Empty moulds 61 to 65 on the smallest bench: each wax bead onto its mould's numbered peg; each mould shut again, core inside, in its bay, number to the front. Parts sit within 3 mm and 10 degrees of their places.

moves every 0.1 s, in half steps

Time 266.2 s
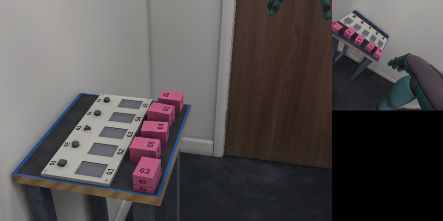C532 R574569464500600500404500527096t515488623i521606624m504606625r487607622l472604602e605437424

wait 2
Ri501500500r500489501l500498501
Ri502500500m501500500r500458494l502476507
Ri502500500m502500500r502437467l506446496
Rm502500500r503451448l507440468
Rl505463455
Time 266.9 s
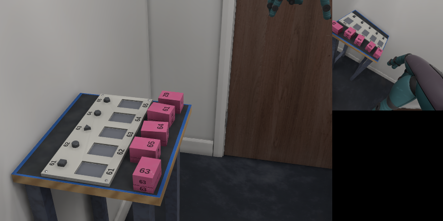C532 R574569464500600500404500527096t515488623i523605624m506606625r489542589l477548596e605437424

Rl501490466
Rl500500486
Rr500500498l500502495
Rr500501496l500501497 B502495501
B506484504
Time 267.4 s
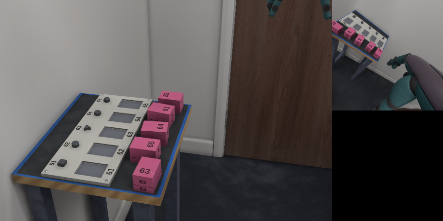C532 R574569464500600500404500527096t515488623i523606624m506606625r490540569l478539561e605437425

Rr500500498 B512469507
Rr500500499 B517458509
B520452510
B520452511
B517459509
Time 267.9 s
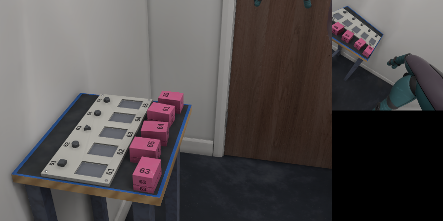C532 R568569487500600500403500524096t515488623i523606624m506606625r490540566l478539560e601437448

B511471506
B505487503
hold
hold
hold
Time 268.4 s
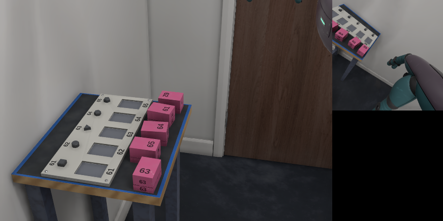C532 R566569494500600500403500523096t515488623i523606624m506606625r490540566l478539560e599437456

hold
hold
R500500500
hold
hold
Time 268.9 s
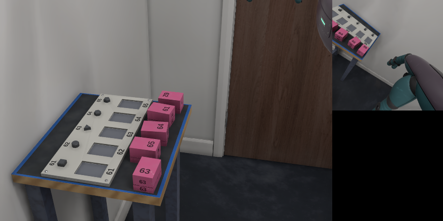C532 R566569494500600500403500523096t515488623i523606624m506606625r490540566l478539560e600437456

R488508492t500509501i500488501m500491500
R472518481t500512501i500485501m500488500
R443536463500498500500t500514501i501487500m500488500
R419552448500496500500t500505500i501496500m500490500
R405564436500496500500t500505500i500498500m500495500
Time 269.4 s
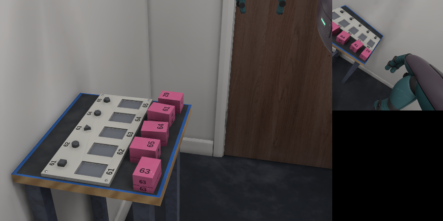C532 R556575488500600500402500522074t515502624i524590625m506590625r490540566l478539560e599439462

R403570432500496500500i500498500m501500500e444550587
R401574430500496500500t500510500i499494500m500498500r500500498l501500498e398558584
R395580426500496500500t500504500i500498500m500497500r500500499l501500499e353568571
R391586426502496500500t500499500i500501500m500498500r500500501
R387588424502496500500r500500501l500500501
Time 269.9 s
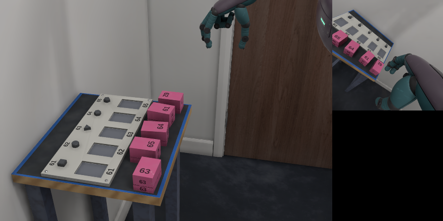C532 R533592473500600499402500518066t515507624i524587625m506588625r490540566l479539559e577452479

R387588424502496500500
R387586424502496500500
R387586422502496500500
R387586422502496500500
R389582422502496502500
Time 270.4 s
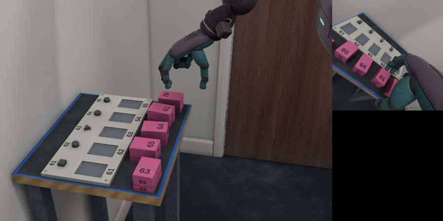C532 R508612457501600500401501515068t515505624i524588625m507588625r490540566l479539560e541472476

R393576426502496502500
R411560438500496502500
R435542455
R460524473
hold
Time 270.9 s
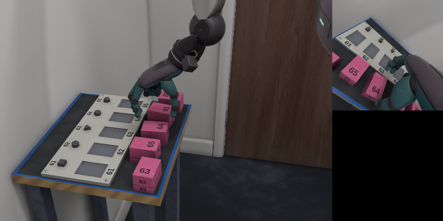C532 R492623446500600500401500513068t515505624i524588625m507588625r490540566l479539560e525485466

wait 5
R504498500
hold
hold
hold
R502504502
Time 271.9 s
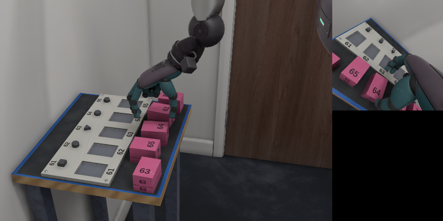C532 R492623446500600500401500513068t515505624i524588625m507588625r490540566l479539560e524486466

R502510502
R502522502
R502534500
R502546500
R502550500
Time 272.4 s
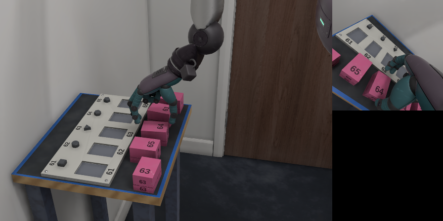C532 R492628446500600500401500513068t515505624i524588625m507588625r490540566l479539560e523491467

R502550500
R502546500
R502536500
R502528500
R502516502
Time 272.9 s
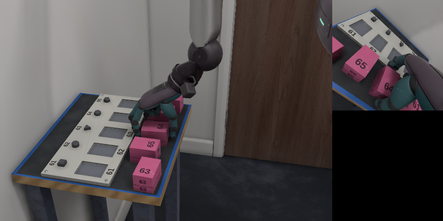C532 R492637446500600500401500513068t515505624i524588625m507588625r490540566l479539560e520501467

R502512500t500505500i500495500m500495500
R500504500
R498502500t500505500i500495500m500495500
Rt500504500i501500500m500495500
Ri500499500m500499500
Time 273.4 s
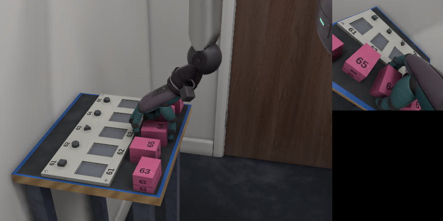C532 R491639446500600500401500513059t515509624i524584625m506583626r490540566l479539560e520502467

Rt500509500i500496500m500497499r500500498l500500498
Rt501514499i499494500m500495499r500500497
Rl501500497
Rt501514499i499493500m500493499r500500497
Rr500500497l501501497
Rr500500497
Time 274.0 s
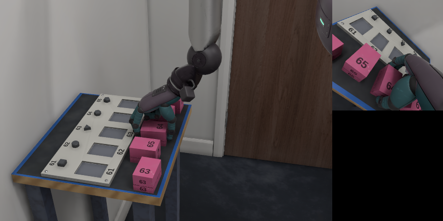C532 R491639446500600500401500513056t515511624i524582626m507582625r490540561l479540555e520502467

R498492506r500500497l500500498e504494504
R490480512r500500497l500500498e510480510
R475458528498502500500
R459432543496506500500r500501498l500501498
R445424559494508502500
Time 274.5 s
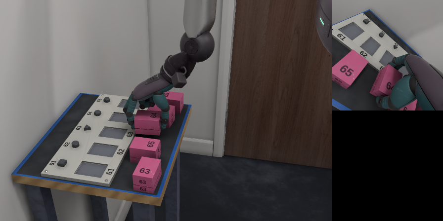C532 R486632451500600499401500515056t515511625i523582626m507582625r491541558l479541552e523496469

R437430567492508502500
R435456571492508502500r499501499l500501499
R433486573492508502500
R439518565492508502500
R451544555494508500500t500513499r500501499
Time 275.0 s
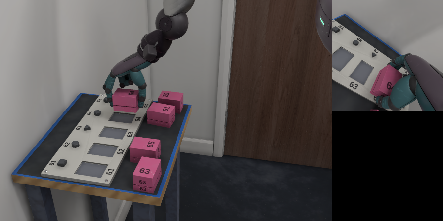C532 R472627466499600493402500520056t515511625i523582626m507582625r490542557l478542551e529492476

R467552537
R484546520
R494532508500502502500
hold
hold
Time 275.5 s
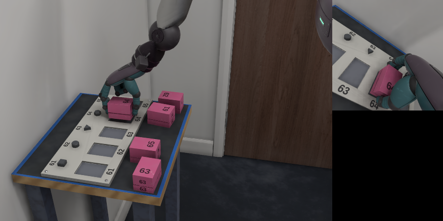C532 R469635470498600491403500523056t515511624i523582626m507582625r490542556l478542551e529502480

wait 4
R502498498
hold
hold
hold
R500500498
R500504498
R500508498
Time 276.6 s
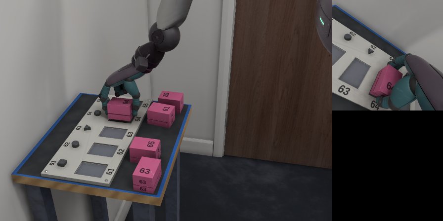C532 R468636469498600492403500523056t515511624i523582626m507582625r490542556l478542551e528502479

R500510498
R502508500
R502504504
R502502504502500500500
R502500502508500498500
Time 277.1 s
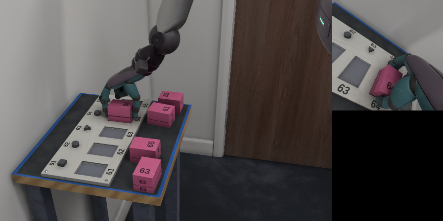C532 R468637470498600492403500523056t515511624i523582626m507582625r490542556l478542551e528504480

R502502496512500498500
R500500494514500496500
R500500496512500498500
hold
hold
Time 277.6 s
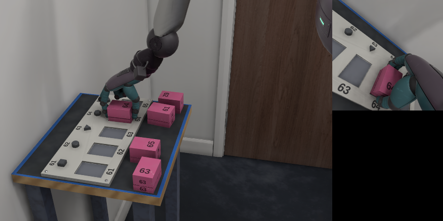C532 R468638469500600500403500523056t515511624i523582626m507582625r490542556l478542551e522502471

hold
hold
hold
R504500498t500507500i500497500m499497500
R506500498t501500500i500499500m500499500
Rt500498500i500502500m500502500
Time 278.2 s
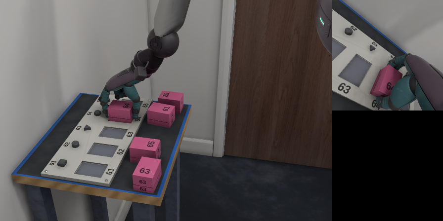C532 R468638469500600500403500523057t515511625i524582626m506583625r490542556l478542551e522502471

R504496498t500496500i500504500m500504500
R502486500t500494500i500506500m500506500r500499502l500499501
R500476500i500506500m500506500r500497503l500499503
R498470502t500498500i500502500m500503500r500499506l500499503
R498474502t500504500i500497500m500495500r500499508l501498507
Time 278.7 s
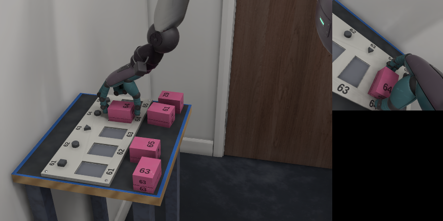C532 R468634469500600500403500523070t515504625i524589626m506590625r490540561l478540554e523499471

Ri500497500m500495500
R500494500t500504500i500497500m500495500
Rt500504500i500497500m500495500
Ri500497500m500495500
Rt500499500i500497500m500499500
Ri500496500
Rm500501500
Ri500500499
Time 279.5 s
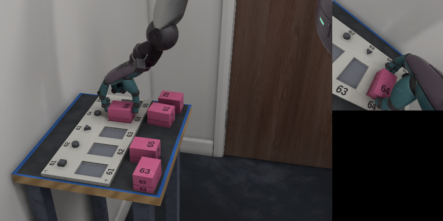C532 R468633470500600500403500523061t515507625i524582625m506583626r490540566l479539559e523498471

R502500500t500504500i500499500m500497500
Rt501509500i500497500m500495499r500501498l500501498
R502494500t501512500i500495500m500494499r500500497l501500497
R502486500r500500497l501500497
R502470500t500512499i499494499m500493499r500500497l501500498
R502456500i499493499r500500497l500500498
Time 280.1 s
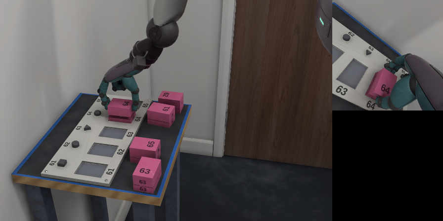C532 R468631469500600500403500523056t515510625i524581625m506581625r490540562l479539556e523496470

R504450498r500500497l500500498
R508460494r500500497l500500498
R524474482
R549488467i500495500r500501498l500501498
R577494447
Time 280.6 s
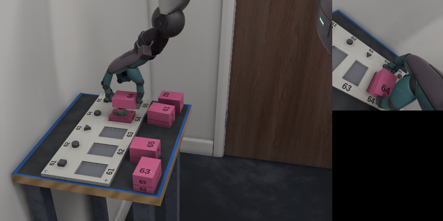C532 R473624466500600500403500523056t515510624i524580625m506581625r490540558l479540552e525488469

R599498434e502486492
R601502430r499501498l500501499e500494496
R589512440e494510496
R565526457
R538544477r500502499l500501499
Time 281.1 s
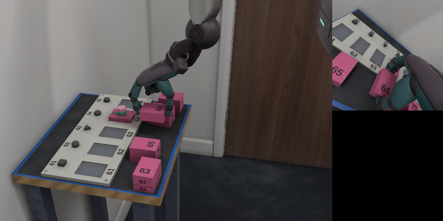C532 R491627453500600500403500523056t515510624i524580625m506581625r490542556l478541551e524488467

R518554490
R506558498
R502550498
R502538500
R502522500
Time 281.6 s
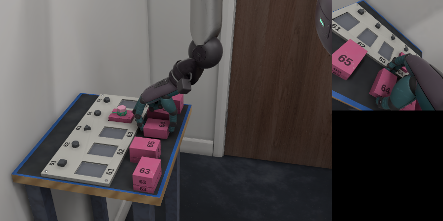C532 R492638453500600500403500523056t515510624i524580625m506581625r490543556l478542550e521500468

R502510500
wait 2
R504500500t501508500i500496500m500496500
R506500498t500503500i500499500m500499500
Rt500499500i500501500m500501500
R506496498t500497500i500503500m500503500
